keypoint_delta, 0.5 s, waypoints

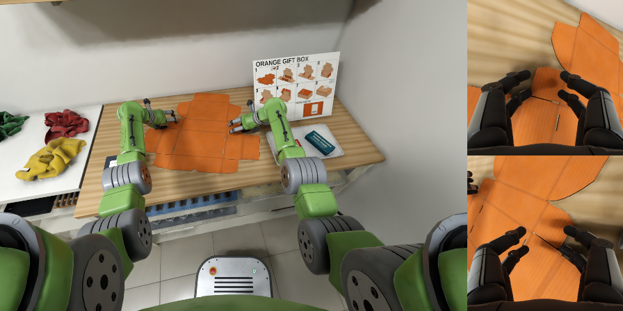R 19 670 611, -55 77 33, 80 39 45, 59, tips 18 -38 146, 18 38 146, -18 32 146, -18 -37 146. L -323 670 658, 22 77 60, 91 -38 15, 46, tips 18 31 147, 18 -31 147, -18 -31 147, -18 31 147. Base. Head 0 56. Camera 1585, 0 83 56, 100 0 0

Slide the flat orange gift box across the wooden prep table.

R518502501500500500499500500i500500500m500512502r500500500 L517504456508497498499501499t500500500i500500500m500497501r500500500 B500500500
